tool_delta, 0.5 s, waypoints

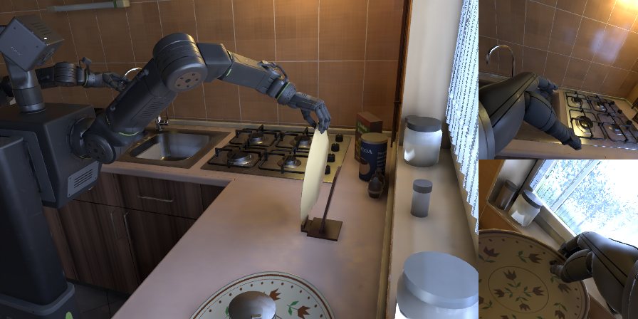R 191 357 991, 26 96 -9, 92 -27 -29, 0, tips 14 38 103, 20 49 105, 4 48 105, -10 48 102, -23 50 91. L -437 284 1389, 84 54 3, -4 13 -99, 81, tips 13 10 103, 18 -89 104, 3 -89 105, -11 -90 102, -24 -88 86. Camera 681, -3 40 92, 100 7 0

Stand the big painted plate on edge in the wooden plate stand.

R499502497500500500500t502530480i496484493m499492496r500497499l500500500 L500500499500500500500
